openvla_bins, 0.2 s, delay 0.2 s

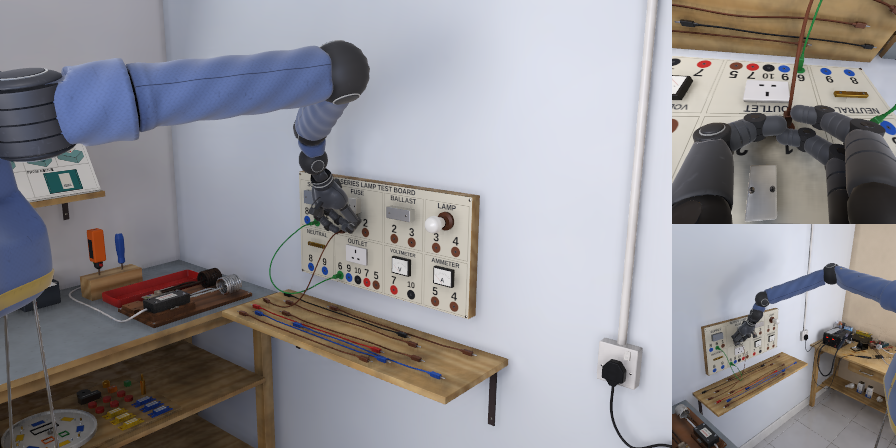R 24 15 1995, 32 70 65, -76 -23 61, 0, tips 0 -8 158, 15 17 162, -15 2 158. Base. Camera 1577, -1 -97 -24

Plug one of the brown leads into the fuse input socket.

132 127 131 128 128 128 0 128 131 126 128 126 127 128 126 127 128 128 128
